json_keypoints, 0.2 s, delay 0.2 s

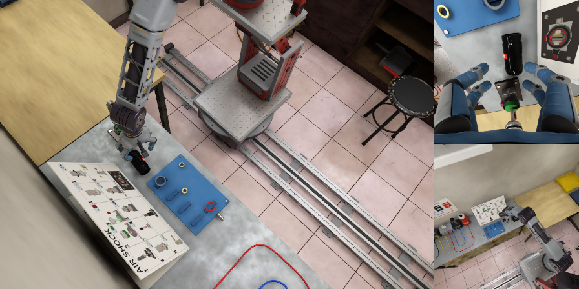R 745 119 889, 2 -7 -100, 98 -22 4, 60, tips 19 -38 147, 18 38 146, -18 38 146, -18 -38 147. Base. Camera 917 601 1907, -34 -27 -90, -70 71 6
{"arm": {"points": [742.5, 127.9, 1008.9, 706.3, 127.9, 887.7, 784.2, 110.6, 890.7], "thumb": [18.6, -37.8, 146.7], "index": [18.4, 38.0, 146.3], "middle": [-18.4, 38.0, 146.2], "ring": [-18.4, -37.8, 146.8]}, "base": [0.0, 0.0, 0.000]}

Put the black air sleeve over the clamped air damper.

{"arm": {"points": [766.2, 145.5, 995.9, 725.2, 137.2, 876.5, 805.0, 127.6, 876.8], "index": [18.4, 38.5, 146.4], "middle": [-18.4, 38.3, 146.2], "ring": [-18.4, -38.1, 146.9]}}
